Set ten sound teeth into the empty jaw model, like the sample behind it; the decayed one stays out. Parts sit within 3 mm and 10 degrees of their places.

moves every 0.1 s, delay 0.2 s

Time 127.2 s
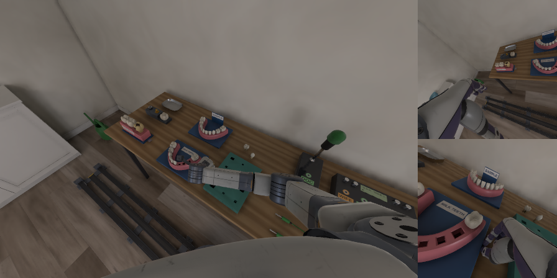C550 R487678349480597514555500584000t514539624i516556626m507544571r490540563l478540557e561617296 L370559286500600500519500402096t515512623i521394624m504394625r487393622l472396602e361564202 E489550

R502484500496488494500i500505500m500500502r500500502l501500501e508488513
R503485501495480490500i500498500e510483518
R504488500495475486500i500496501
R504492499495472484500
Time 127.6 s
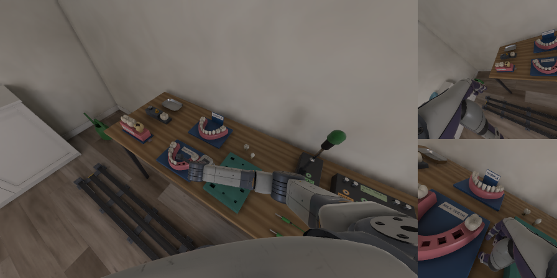C550 R487674348482598510549500587017t515526624i515573624m507544574r490540565l478540559e563615298 L370559286500600500519500402096t515512623i521394624m504394625r487393622l472396602e361564202 E489550

R505493498496470483500
R505494498497470483500i500499500
R506495497499470482500e508482515
R506496496501470483500e507482514
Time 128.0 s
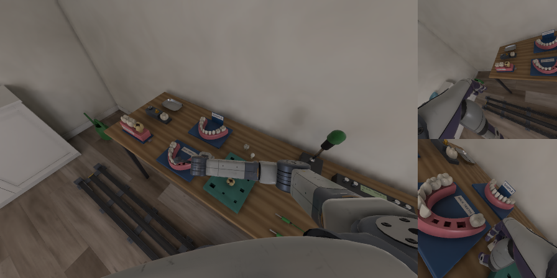C550 R489670348500600501516499599016t515525624i515569625m507544574r490540566l479540559e567608305 L370559286500600500519500402096t515512623i521394624m504394625r487393622l472396602e361564201 E489550

R507497496503470483500e507483513
R507498495504471483500e508485510
R507498494506471484500e508486509
R507498494507471485500
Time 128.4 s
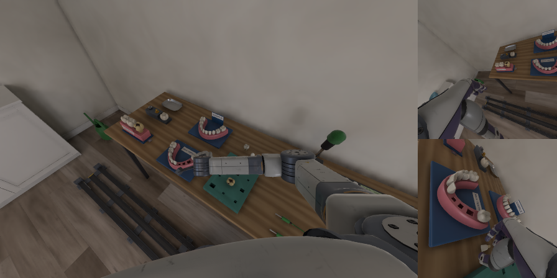C550 R493669346522597506476499597016t515525624i515569625m507544574r490540566l479540559e570602310 L370559286500600500519500402096t515512623i521394624m504394625r487393622l472396602e361564201 E489550

R508500494509471486500
R506501495509474488500
R506503495508478491500
R504503497506485494500
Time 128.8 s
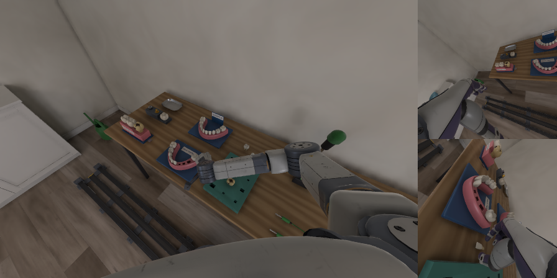C550 R496667345536590526441500581016t515525624i515568625m507544574r490540566l479540559e573597313 L370559286500600500519500402096t515512623i521394624m504394625r487393622l472396602e361564202 E489550

R503502498503492497500
R500501500501497499500
hold
hold
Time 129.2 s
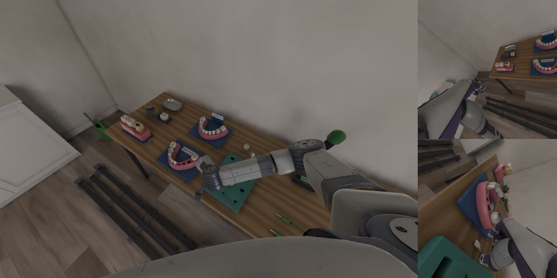C550 R498668344536583542424500565016t515525624i515568625m507544574r490540566l479540559e576595313 L370559286500600500519500402096t515512623i521394624m504394625r487393622l472396602e361564202 E489550

R500500500
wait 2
R500504506
R500509512501500499500e494499502
R500516517
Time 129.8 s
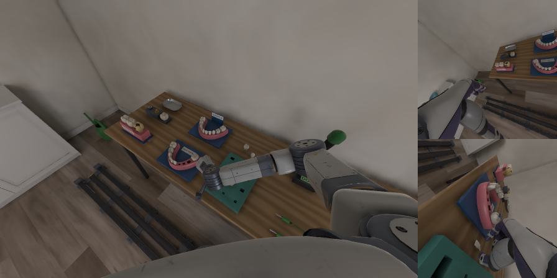C550 R498668345536583542424500565016t515525624i515568625m507544574r490540566l479540559e576595313 L370559286500600500519500402096t515512623i521394624m504394625r487393622l472396602e361564202 E489550

R501520518501501499500
R503521513501501499500
R503517507
R503513503
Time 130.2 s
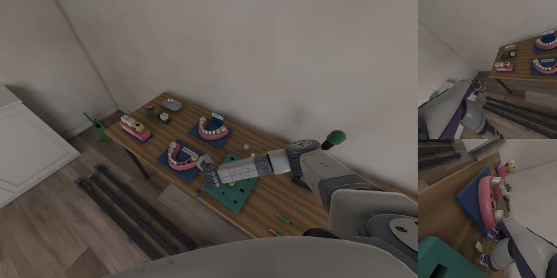C550 R498675351537582543424500565016t515525624i515568625m507544574r490540566l479540559e574596313 L370559286500600500519500402096t515512623i521394624m504394625r487393622l472396602e361564201 E489550

R502510503
hold
R500503500
hold
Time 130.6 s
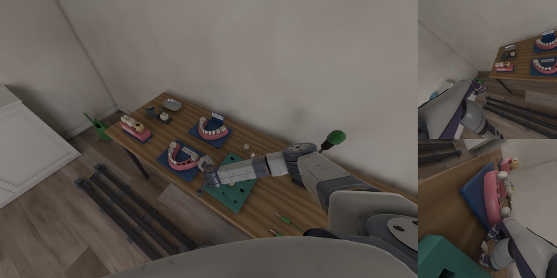C550 R499680353538582543424500565016t515525624i515568625m507544574r490540566l479540559e572598312 L370559286500600500519500402096t515512623i521394624m504394625r487393622l472396602e361564202 E489550

Rt500505500i500495500
hold
Ri500495500
Rt500504500i500495500
Rt500504500i500495500
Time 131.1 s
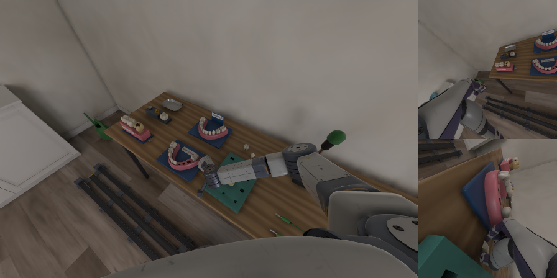C550 R499680352538582543424500565011t515528624i515565626m507544574r490540566l479540559e572598312 L370559286500600500519500402096t515512623i521394624m504394625r487393622l472396602e361564202 E489550

Rt500504500i501494500
Rt500505500i501494500
Rt500504499i501494498m500500499r500500499
Rt501509497i502490496m500500497r500500497l500500498
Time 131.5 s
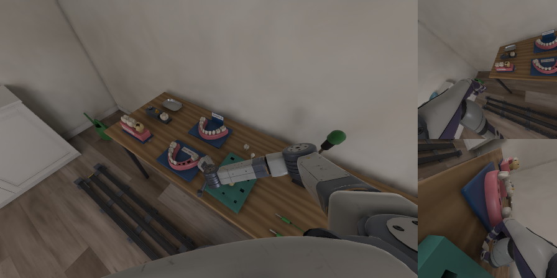C550 R499680352538582543424500565006t515532625i515561626m507544574r490540566l479540559e572598312 L370559286500600500519500402096t515512623i521394624m504394625r487393622l472396602e361564201 E489550

Rt501514495i502485494
Rt501510497i501491497m500500497r500500497l501500497
Rt501507498i501494498m500500497r500500497
Rt501506498m500500497r500500497l500500498
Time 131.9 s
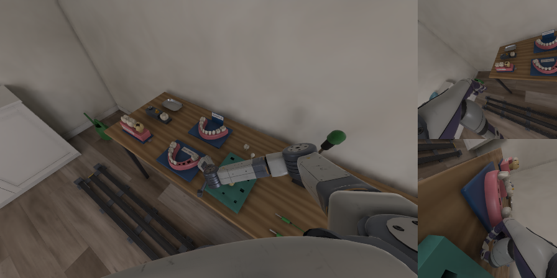C550 R499680352538582543424500565004t515533624i516559625m507544572r490540564l479540558e572598312 L370559286500600500519500402096t515512623i521394624m504394625r487393622l472396602e361564201 E489550

Rm500500497r500500497l500500498
Rm500500497r500500497l500500498
R500499500
R500494500499501501500m500500497r500501498l500501498
R499487501498503502500
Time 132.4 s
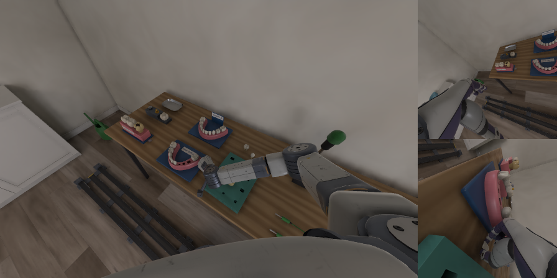C550 R499680352538582543424500565004t515532624i516559625m507544568r490540560l479540554e572598312 L370559286500600500519500402096t515512623i521394624m504394625r487393622l472396602e361564201 E489550

R496476502495511505500e501491507
R493468503491519509500i501494498r499501499l500501499e498491507
R488466503489525513500e495494506
R487471503489528516500e493499502
